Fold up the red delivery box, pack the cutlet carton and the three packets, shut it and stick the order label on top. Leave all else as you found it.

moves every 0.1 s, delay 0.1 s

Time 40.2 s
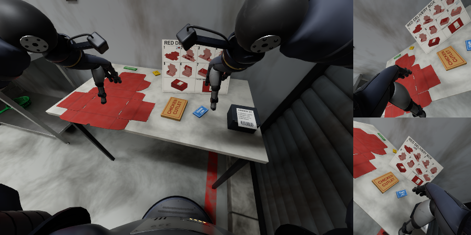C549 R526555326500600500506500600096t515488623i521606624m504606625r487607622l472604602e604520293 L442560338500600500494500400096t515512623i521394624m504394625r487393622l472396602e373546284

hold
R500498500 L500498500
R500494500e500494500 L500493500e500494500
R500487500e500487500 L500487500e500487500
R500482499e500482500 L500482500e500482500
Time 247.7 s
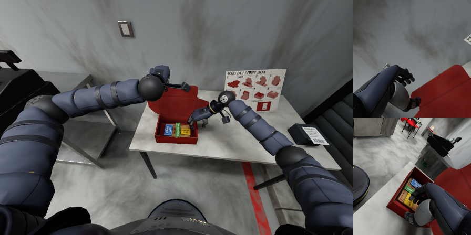C549 R528632350500600500400500503032t515523624i521570625m504570626r488571622l473573609e597597289 L488575372503583555495555417044t515483624i521424625m504423625r488423622l473421609e405562313

L500501500
hold
hold
hold
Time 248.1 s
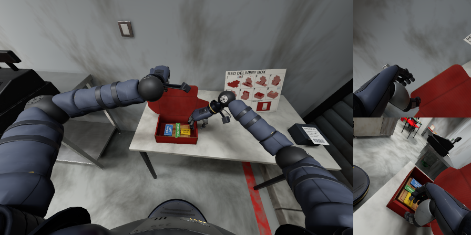C549 R529632350500600500400500503032t515523624i521570625m504570626r488571622l473573609e597597289 L488576372503583555495555417044t515483624i521424625m504423625r488423622l473421609e405562313

R501516500t500503500i500499500m500499500r500497500l500497500 L501513509t500495500i500505500m500505500r500505500l500504500
R501531500t501511498i500495499m500497499r500494500l500494500 L502525517t500491500i500510500m500509500r500510500l500508500
R500534500t500505500i500496500m500494500l500495500 L502528519t500488500i500512500m500512500r500512500l500511500
R500528500t500503500i500496500r500495500l500495500 L501524516t500496500i500506500m500505500r500506500l500504500
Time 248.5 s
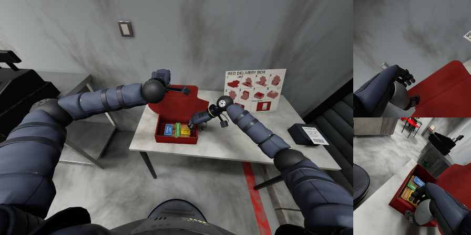C549 R529640350500600500400500503024t516529624i521568625m504568625r488567622l473569609e596599288 L488583377503583555495555417031t515477624i521431626m504430625r488430622l473427609e406565313

R500519499t499501501i500497501m500495500r500495500l500495500 L500516509t500497500i500503500m500505500r500506500l500505500e500505499
R500509499t500503501i500496501m500494500r500495500l500495500 L500507502t500497500i500499500m500505500r500506500l500505500
R500503499t500503500i500496500m500495500r500495500l500495500 L500501500500500500500t500496500
Rt500505500i500494500m500495500r500495500l500495500 L500501497501500500500t500496500m500505500r500506500l500506500
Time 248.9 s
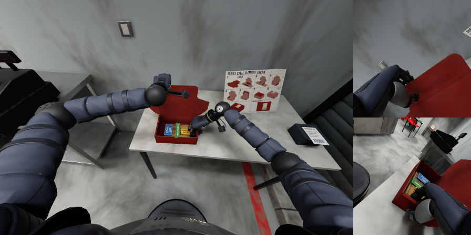C549 R529648350500600500400500503016t515532625i521563626m504561626r488561622l473563609e594602286 L489589380503583555495555417020t515471624i521435626m504438625r488439622l472434609e407568313

R500502500t500505500i500493500m500494500r500495500l500495500 L499502488508500499500t500495500m500505500r500506500l500506500
R500503500t500505500i500494500m500495500r500495500l500495500 L498505478516500499500t500495500m500505500r500506500l500506500
Rt500501500i500493500m500500499r500500499l500495500 L498506477520500499500t500495500m500505500r500506499
R501502500t500509497i500495498m500497498r500498499l500495500 L498508481521500499500t500501500m500505500l500500499e496519491
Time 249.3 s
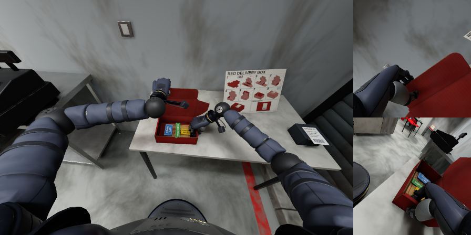C549 R529648350500600500400500503007t515535625i521557626m504556626r488556622l472557609e594602286 L488590374504573568495568427013t515467625i521434626m504443625r488446622l472440610e405572311

Rt503524491i499488495m500493497r500497499 L499512485520500498500m500505500r500501499e498520491
Rt505536482i499482490m501489495r500496499l501498499 L499515487520500498500t501485495i500508498m500503498r500499500l500503499e500522491
Rt505538480i499479490m501489495r501495498l501497499 L499517489520499499500t503470488i499515495m500505496l501502500e503522492
Rr501495498 L499519492519499499500t505462481i499520493m501508495r500502499l501504499e506521493
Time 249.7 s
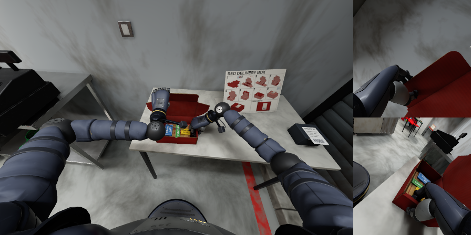C549 R529649350500600501400500503004t515537624i523555625m504556625r487555622l472554609e594602286 L488593368506549587496587451006t515464624i521439625m504447625r487445622l472437610e403581307

Rm500489495 L499521494519500498500t504467483i499513495m501511494r501506497l502506499e508520494
L500522497520500498500m501513493r501510495l501506499
Rt506537480 L500524500518499498500t504473485m501515492l500504499
L500525503516499498500t504473485i500512495l500504499
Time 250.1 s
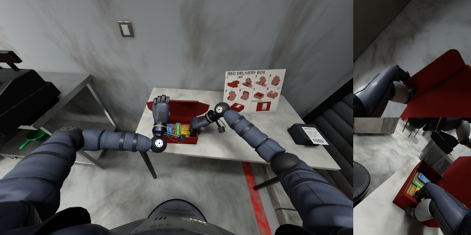C549 R529649350500600501400500502003t514537624i518556625m504556625r488555621l471554610e594602287 L488598366506521598498598479000t515456622i520444623m504445625r487444622l473439609e406589305

L500523505514500498500m500516492r502510496l500501500
L501521506511500499500
L501517506508500499500
L502515506505500499500t502470484i500508497m496516491r501507497l500501500
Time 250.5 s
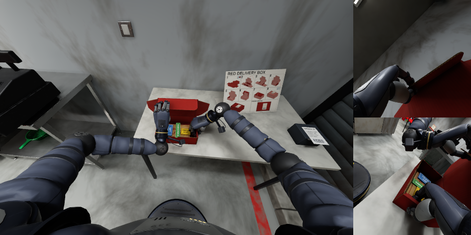C549 R529649350500600501400500502003t514537624i518556625m504556625r488555621l471554610e594602287 L488605367506500600500600500000t517458623i521446622m509445625r488446621l473441609e412596304

L502512505502500500500
L501508503t502477489i500506498m497513494r501506497
L500501498494501500500t502492497i499503499m501505498r500502499
L500495495489500500500t501501500i499500500m504500500r501500500l500499500e488492500
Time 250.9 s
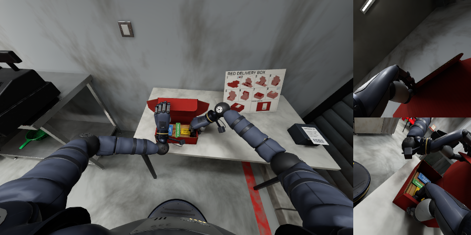C549 R529649350500600501400500502003t514537624i518556625m504556625r488555621l471554610e594602287 L488606368506495600500600505000t515458623i521445623m505444625r487446621l473442609e415598304

L500490493487500500500t501502500i500499500m504498500r500499500l500497500e486489501
L500487492486500500500t501500500i500500499m502500500r500501500l500498500e484488500
L500485490484500501500t500501500i500499500m501499500r500499500l500498500
L500484487484500501500t500505500i500495500m501495500r500495500l500495500
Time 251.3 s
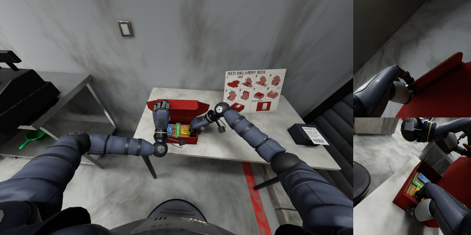C549 R529649350500600500400500502003t514537624i518556625m504556625r488555621l472554610e594602286 L487602363506515599499599485002t516461623i521444622m508443626r487444622l473440609e409593303

L499485476484500501500t499518500i500481502m500491499r499479500l499487500
R500501501 L497487468485500501500t499516501i500483502m499489500r500485499l499488500e488495496
L498493477491500501500i500490502m497491500r500490499e494497498
Li500498501l500497500
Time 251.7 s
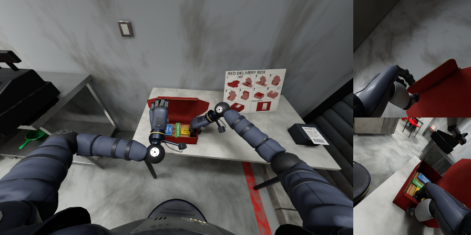C549 R529648350500600500400500502003t514537624i518556625m504556625r488555621l472554610e594602286 L487596352506537593498593463031t515476624i521429624m508431626r487428621l472428609e403590302

hold
Lm498499500
hold
R501501500
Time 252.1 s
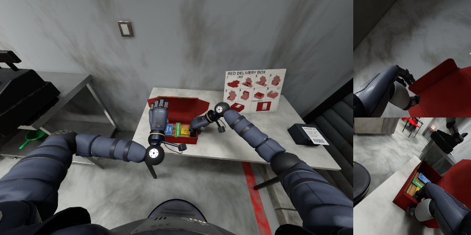C549 R529649350500600500400500502003t515537624i518556625m504555625r488555621l472554609e594602286 L487596352506537593497593463034t515478624i521429625m505428626r487427621l472426609e403590302

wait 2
Ri502478490m501490496l501497499
L500499500
hold
Rt505537480i500479490r500495498l501497499
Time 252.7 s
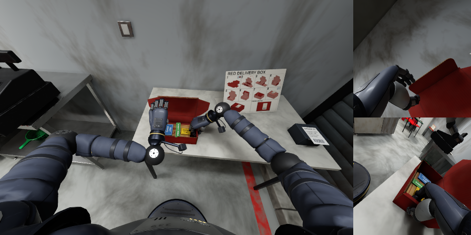C549 R529649350500600500400500502003t515537624i519556625m504555625r488555621l471553609e594602286 L487596352506537593497593463034t515478624i521429625m504428626r487427621l472426609e403590302

Rt502520492i500489496m500495498r500498499l501498500 L496504503493501499500
Rt499500500i499500500m499500500r501500500l499500500 L489511506481502497500
R500500500t500499500i498501500m500502500r500502500l499502500 L484516508473503496500i500499500e477483493
R500498500t500498500i499503500m500503500r500503500l499503500 L483518509470504496500e475477493
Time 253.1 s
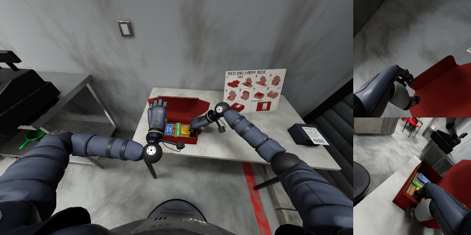C549 R529648350500600500400500502005t515536624i520556626m504556626r488555621l472553610e594602286 L484599353508549587499587451034t515478624i521429625m504428626r487427621l472426609e399588300

R500493499500501500500t500501500i500500499m501501500r500501500l500501500 L484518509470504496500e476476492
R500487497t500499500i500501500m500501500r500502500l500502500 L484518509470504496500e478476491
R500480495500501500500t500491500i500509500m500509500r500509500l500511500 L483519509470504496500e480475492
R499474494t500481499i501516500m500516500r500514500l500517500 L483520509470503496500
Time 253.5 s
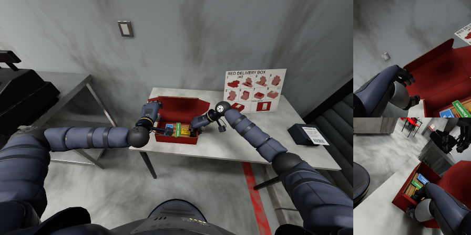C549 R529646349500600500400500503009t515534625i519559626m504558626r488557621l471556610e595601286 L477609356516581556499557418035t515478624i521428625m504428626r487427621l472426609e389578297

R503475497498507503500t500494500i501506500m500506500r500507500l500507500 L479514512475502491500t500502500i500499500m500499500r500499500l500498500
R510482502495518509500t500494500i501507500m500507500r500509500l500509500 L471503517483499481500
R514487504492525513500l501507499 L464495520489495474500
R515489504492527514500 L462492520492494472500
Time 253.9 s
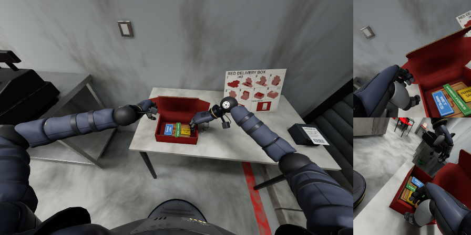C549 R530636348494600497402494517032t515523625i520570626m504569626r488569622l471569610e600600283 L468614360532592523503524403037t515479624i521427625m504427626r487426621l472425609e380570290

R515489505492527514500 L462492521494494471500
R515490505492527513500i501500500 L462493522494493471500
R514490505492527513500 L470489529495494477500e495488495
R514490504492527514500 L485481540497497486500
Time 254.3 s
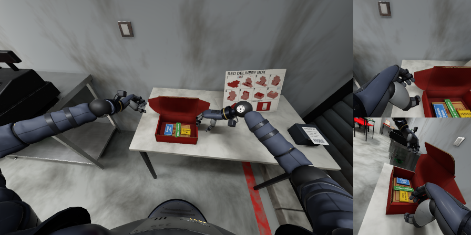C549 R536631350471595492420480556038t515521625i521573626m504573626r488574621l472576609e607603273 L453610370566572519519508402038t515480624i521427625m504427626r487426621l472424609e371566278

R516490504492528514500 L497481536499499494500
R516491504492528514500 L502491517
R514490504492527513500
R513489502492527513500
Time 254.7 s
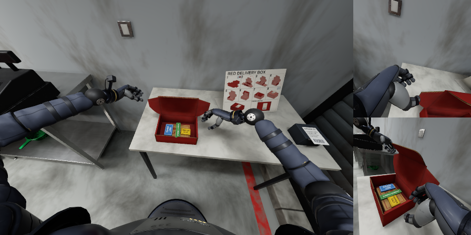C549 R542626352449586498456475586038t515520625i521573626m504573626r488574621l472576609e612605262 L449604383575564519522502403038t515480624i521427625m504427626r487426621l472424609e374563284

R513489502492527514500
R513490503492527514500 L500501500
R513491504492527514500
R513490503491527514500
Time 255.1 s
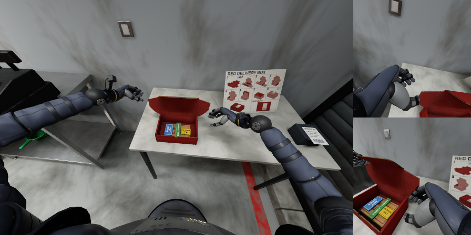C549 R548621354435575513499482598038t515520625i521573626m504573626r488574621l472576609e614607253 L449604383575564519523502403038t515480624i521427625m504427626r487426621l472424609e374563284

R511486508492524512500
R509480519495518509500
R507474533497511505500
R506469545498505502500
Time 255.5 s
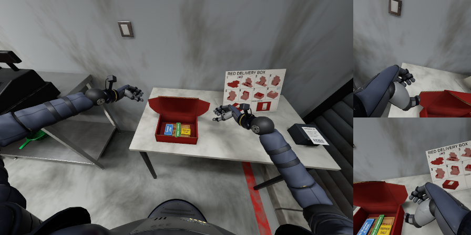C549 R552614360429564530535495594038t515520625i521573626m504573626r488574621l472576609e607613253 L449604383575564519523503403038t515480624i521427625m504427626r487426621l472424609e374563284

R503473538
R501486518
hold
R500499498
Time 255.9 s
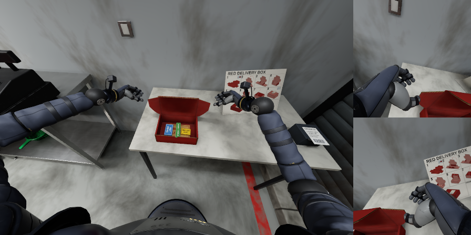C549 R554604373430564531539498592038t515520625i521573626m504573626r488574621l472576609e604609267 L449604383575564519523502403038t515480624i521427625m504427626r487426621l472424609e374563284

hold
hold
hold
R499500500 L499501500
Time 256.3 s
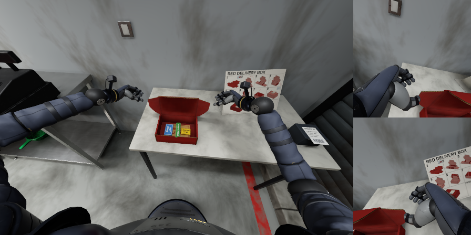C549 R554604374430564532539498592038t515520625i521573626m504573626r488574621l472576609e603610267 L449604383575564519523502403038t515480624i521427625m504427626r487426621l472424609e374563284

R499500500
hold
hold
R491507501t500502499i500498499m500499499r500498500l500498500 L511507502t500499500m500501500r500502500l500502500
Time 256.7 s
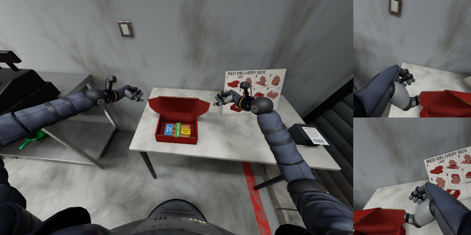C549 R554604374430564532539498592038t515520625i521573626m504573626r488574621l472576609e603610267 L449604383575564519523502403038t515480624i521427625m504427626r487426621l472424609e374563284

R483514502499501500500t500505500i500494500m500495500r500496500l500495500 L522514504499501500500t500495499i500502500m500502499r500506500l500506500
R480517503t500504499i500497499m500498499r500494500l500494500 L524517503t500496500i500503500m500504500r500502500l500504500
R481515503t501508498i500496499m500498499r500494500l500495500 L520514501t500492500i500508500m500509500r500507500l500506500
R486511501t500504500i500495500m500495500r500495500l500495500 L514510499t500499500i500501500m499500500r500503500l500503500
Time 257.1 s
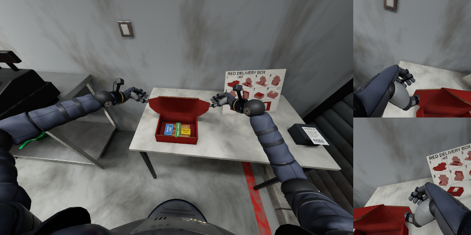C549 R548608375430564532540498592031t515524624i521569625m504570625r488570621l472572609e599612268 L456609384575564518522501402032t515476624i521428625m504429625r487430621l472429609e377567288

R491507500t500501501i500497501m500496501r500495500l500495500 L509506498t500493499i500504499m500501499r500505500l500505500
R496503499t499500501i500497500m500496500r500495500l500495500 L504503498t500497500i500505500m500505500r500504500l500505500
Rt500503500i500495500m500495500r500495500l500495500 L502501498i500504500m500505500r500504500l500505500
R500500499t500504500m500495500r500495500l500495500 Lt500498501i500503501m500505501r500504500l500505500
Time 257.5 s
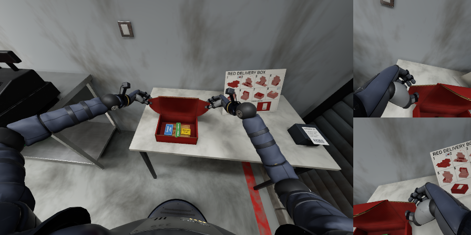C549 R544612375430564532540498592023t515527624i521565625m504566625r488564622l472565609e596615268 L461612383575564518522502402022t515470624i521434625m504433625r487435621l472434609e379570290

Rt500504500i500496500m500495500r500495500l500496500 Lt500497500i500504500m500505500r500504500l500505500
Rt500504500i500495500m500495500r500495500l500496500 Lt500496500i500505500m500505500r500504500l500505500
Rt500504500i500495500m500495500r500495500l500496500 Lt500496500i500506500m500506500r500504500l500505500
Rt500504500i500495500m500495500r500501500l500496500 Lt500496500i500505500m500506500r500504500l500505500
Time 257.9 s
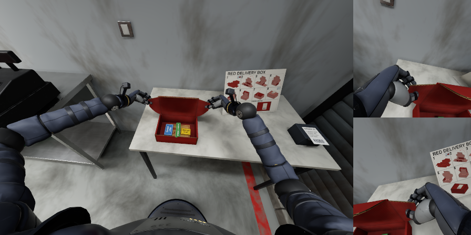C549 R544612375430564532540498592013t515532624i521560625m504560625r487558622l472560609e596615268 L461612383575564518522502402013t515468624i521439625m504440626r487440621l472440609e379570289

Rt500504500i500495500m500495500l500496500 Lt500496500i500505500m500506500r500504500l500505500
R499499499t500504500i500495500m500495500l500496500 L500499499t500496500i500506500m500506499r500504500
Rt500504500i500495500m500499500 Lt499500500i500506500m500501499r500505500
R500499499t500503499i499498499m500498499r500499500l500495500 Lt500494498i500502498m500502498r500506500l500503500
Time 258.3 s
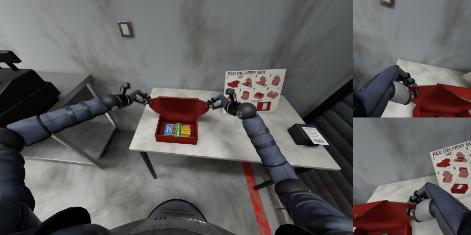C549 R544612375430564532540498592003t515536624i521553626m504555626r487559622l472555609e596615268 L461612383575564518522502402004t515464625i521445626m504446626r487445621l472446609e379570289

Rt501509497i499495498m501496498r500498499 Lt501486495i499504497m500504498r501504500
Rt502516494i499492496m501493497r500497499 Lt502485495i499503497r501502499
Rt503518493i499491496 Lt502484494i499504498m501505498r501503499
Rt502518493i499490496m500492497l500499500 Lt502484494i500506498m501506497
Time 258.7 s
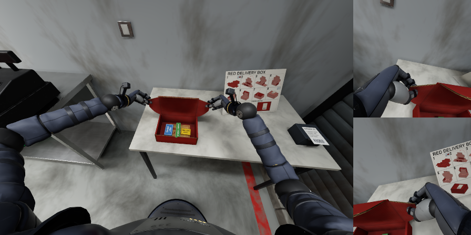C549 R543612374430564532540498592000t515539624i521551625m504554626r487557621l472550609e596615268 L461612383575564518522502402000t515463624i521449624m503446626r487448622l472449609e379570289

R498500495501503500500m500492496 L500501494501497500500t502482493i500507497m501507497
R497501486503509500500 L500502484502492499500r501504498l500501500
R494502479503513500500t503517493 L501502478502487499500i499507497m500507497
R491502478501516500500 L504502478501483499500
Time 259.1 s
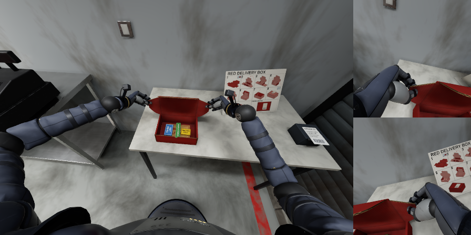C549 R543612372432563537545496589000t515539624i520551625m503554626r487557621l472549609e594617264 L461612380574564523527503404000t516462624i521449624m504447626r487449622l472449609e378573286

R488502482500519501500 L507502481501481498500r500503498e505521494
R485503484500520502500 L511502482500480498500
R481503485500520502500e461516492 L515502483500480498500
R479503488500519501500e468509499 L518502484500481498500i500508497r501500500
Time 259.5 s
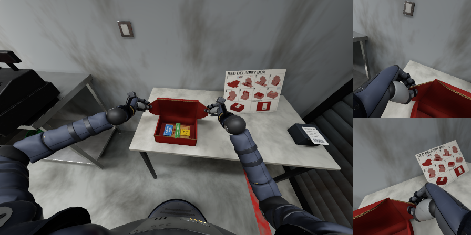C549 R540612365444562555568496573000t515540623i520552626m503554625r487556621l472549609e580626258 L462613373565563543552504415000t516461624i520448624m504447625r487450621l472450609e379583283

R478503491500517501500t502516494i500488495m501494498r500499500e474504505 L519502487500483498500
R478502495500514501500e480501509 L521502491499486499500
R478503497500510501500e486499512 L522503492500490499500t499483494i499510496m501503499
R478504498501508501500t499518493i498488495m500498499r500499500e487499510 L522504493501492499500t498483493i499509497
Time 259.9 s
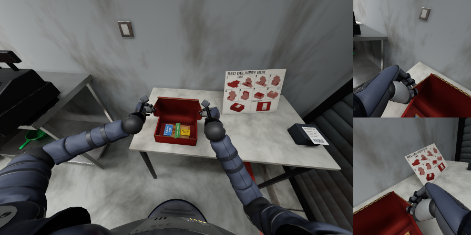C549 R533613361460561568585496553000t517539624i522553626m504550624r487555621l472549609e570629259 L469613368553561559573503432000t517461624i521447625m504450624r488450620l472450609e390593288

R481507494503505500500 L517508490503495499500
R485513488506501499500 L511514486506499499500
R489520483509498499500 L507520481509502499500
R493526481510497500500t496517493i499484494r500499500 L505526479510503499500
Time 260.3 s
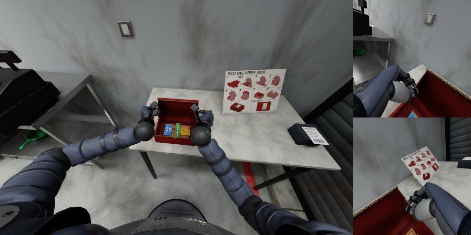C549 R528614358468556576590493543000t519539624i521557627m504552625r487554621l472549609e566630258 L473614364546556568580507440000t518462624i520444626m505448625r488450621l472450609e397600289

R496530482511498500500e516504465 L502530481510502499500t496483493i500512495
R498533484511499499500e515502469 L499533484510501498500
R498528490508498500500 L499527490508502498500
R497516497 L502515496
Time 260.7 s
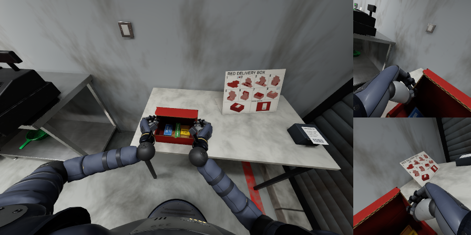C549 R527624350469541586590483540000t517539624i522557627m504552625r487554621l472549609e572632243 L472624356546542578581516443000t516461624i521443626m505448626r488450621l472450609e395606280

R498507500499498500500 L503506499500502500500
hold
hold
R497504502
